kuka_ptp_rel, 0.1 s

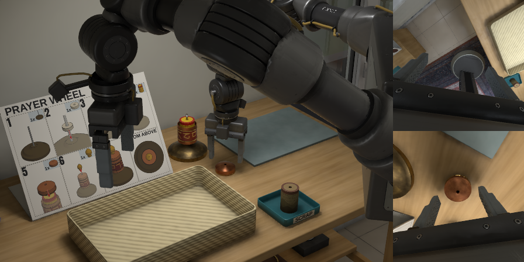R joints 90 53 -121 98 -59 -4 -129, 472 -422 50, 0 0 -100, -99 13 0, 74. L joints 134 26 -123 86 -83 39 141, 552 283 433, 0 0 -100, 0 -100 0, 110. Torso joints 762. Base. Camera 240 1179 982, 17 -87 -47, -98 -19 -1

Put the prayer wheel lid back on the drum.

R: PTP_REL {A1 -0.65, A2 -0.21, A3 -0.07, A4 -0.44, A5 0.57, A6 -0.24, A7 -0.21}
